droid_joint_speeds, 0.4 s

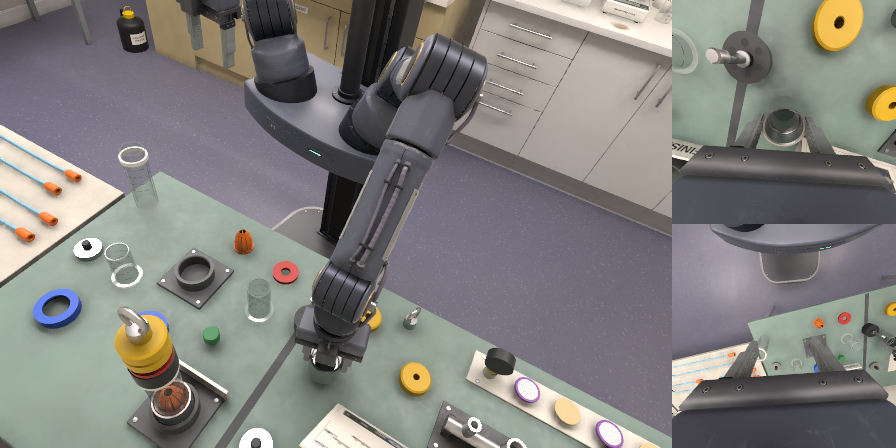R joints -45 12 -9 101 -15 79 40, 346 -71 368, 0 0 -100, 0 100 0, 74. L joints 19 51 -7 76 -18 46 13, 534 394 52, 0 0 -100, -40 92 0, 58. Torso joints 572. Camera 824 531 762, -58 -34 -74, -61 78 12

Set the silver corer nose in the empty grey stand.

[0.00, 0.00, 0.00, 0.00, 0.00, 0.00, 0.00, 0.33, -0.29, -0.06, 0.00, -0.10, 0.02, 0.25, 0.21, 0.57, 0.000]
